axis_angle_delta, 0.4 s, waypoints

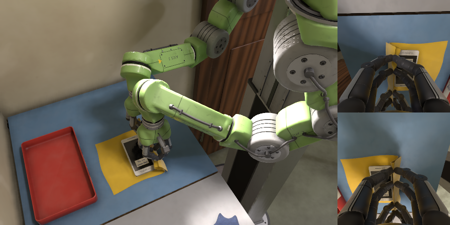R 351 -62 63, 0 0 -100, -99 -13 0, 0, tips 18 -6 147, 18 8 146, -18 9 147, -18 -6 147. L 337 50 62, 0 0 -100, 99 13 0, 0, tips 18 2 146, 18 -7 147, -18 -8 147, -18 6 147. Base. Camera 443 539 820, -19 -63 -75, -96 28 1

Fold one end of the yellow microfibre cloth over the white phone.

right position: 5.2 0.6 -2.4; rotation: -0.30 -0.94 0.17 0.2; thumb: 0.0 2.9 -1.8; index: 0.0 -3.8 -2.5; middle: 0.0 -3.9 -2.7; ring: 0.0 3.9 -2.8
left position: 5.1 0.7 -2.3; rotation: 0.52 -0.86 -0.02 0.2; thumb: 0.0 -2.6 -1.7; index: 0.0 3.7 -2.6; middle: 0.0 4.0 -2.8; ring: 0.0 -3.9 -2.8
base: 0.0 0.0 0.0
